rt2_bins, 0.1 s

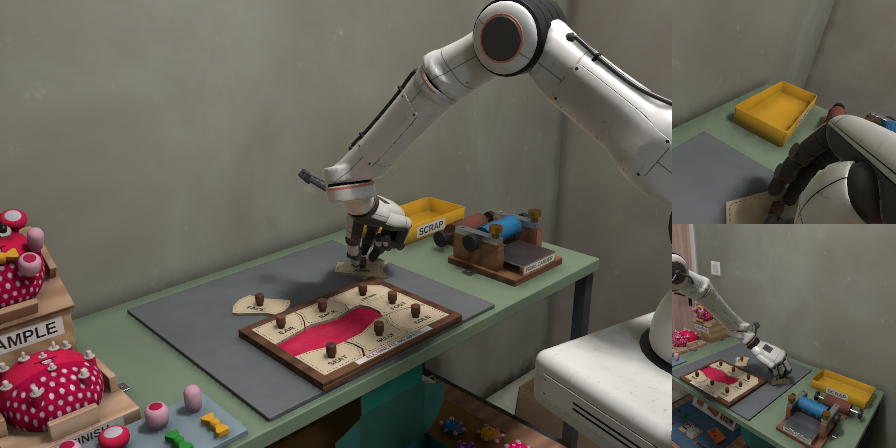R 791 102 847, 35 2 -94, 37 -92 12, 20, tips 21 45 176, 34 86 178, 9 87 177, -14 57 94, -30 55 84. Camera -414 760 1416, 84 -42 -34, -46 -89 -4

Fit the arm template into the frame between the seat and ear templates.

0 128 128 127 128 128 128 231 128 129 128 128 126 128 127 127 128 128 128 128 128 128 128
